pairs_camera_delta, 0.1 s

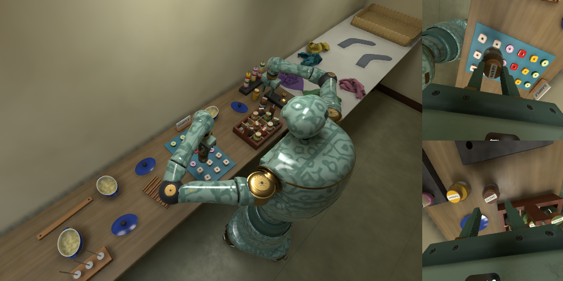R 356 -308 1402, -2 57 82, 70 60 -40, 48. L -37 47 1030, -3 59 81, -77 -53 36, 32. Base. Camera 1958, 2 -58 -82

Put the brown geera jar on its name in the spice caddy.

R: position x=+0 y=+0 z=+0 | L: position x=+33 y=-35 z=+23 rotation rx=+0.4 ry=-0.6 rz=-1.4 grip=-31 | base forward=+0 left=+0 turn_left=+0.0
